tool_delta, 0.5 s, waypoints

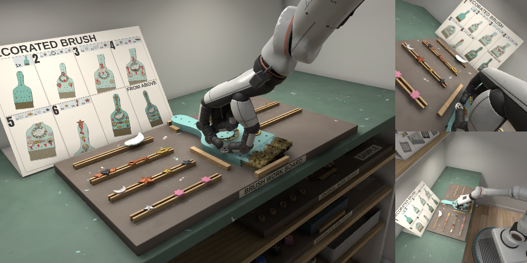R 46 362 702, -2 100 2, -79 -3 61, 5, tips 25 48 154, 25 83 156, 9 64 89, -15 61 79, -32 59 72. Base. Camera 1205, -2 41 91, 100 4 0

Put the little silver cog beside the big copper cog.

R503501499500500500495t501511496i502490495m500500500r500500500l501500501 B500500500
